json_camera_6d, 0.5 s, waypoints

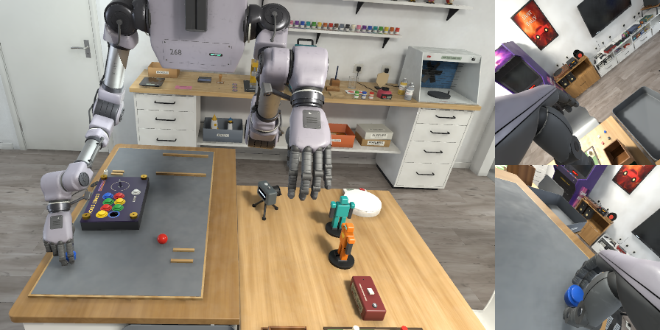R -547 275 1104, -7 87 48, 30 48 -82, 41, tips 15 19 124, 23 75 126, 5 75 125, -11 40 66, -27 37 60. L 93 23 716, -7 87 48, 0 -49 87, 96, tips 15 12 123, 26 -105 124, 5 -106 125, -16 -106 122, -40 -102 103. Base. Camera 1723, 7 -87 -48
{"right": {"position": [-0.547, 0.275, 1.104], "rotation": [0.952, -0.089, 0.293, 0.299, 0.480, -0.825], "gripper": 0.041, "thumb": [0.015, 0.019, 0.124], "index": [0.023, 0.075, 0.126], "middle": [0.005, 0.075, 0.125], "ring": [-0.011, 0.040, 0.066], "little": [-0.027, 0.037, 0.060]}, "left": {"position": [0.093, 0.023, 0.716], "rotation": [-0.998, -0.061, -0.032, 0.002, -0.485, 0.874], "gripper": 0.096, "thumb": [0.015, 0.012, 0.123], "index": [0.026, -0.105, 0.124], "middle": [0.005, -0.106, 0.125], "ring": [-0.016, -0.106, 0.122], "little": [-0.040, -0.102, 0.103]}, "base": [0.000, 0.000, 0.000]}

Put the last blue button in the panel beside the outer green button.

{"right": {"position": [-0.546, 0.277, 1.104], "rotation": [0.952, -0.088, 0.293, 0.299, 0.480, -0.825], "gripper": 0.030, "thumb": [0.015, 0.024, 0.124], "index": [0.022, 0.069, 0.126], "middle": [0.005, 0.070, 0.125], "ring": [-0.011, 0.039, 0.066], "little": [-0.027, 0.037, 0.060]}, "left": {"position": [0.093, 0.023, 0.716], "rotation": [-0.998, -0.061, -0.032, 0.002, -0.485, 0.874], "gripper": 0.096, "thumb": [0.015, 0.012, 0.123], "index": [0.026, -0.105, 0.124], "middle": [0.005, -0.106, 0.125], "ring": [-0.016, -0.106, 0.122], "little": [-0.040, -0.102, 0.103]}, "base": [0.000, 0.000, 0.000]}
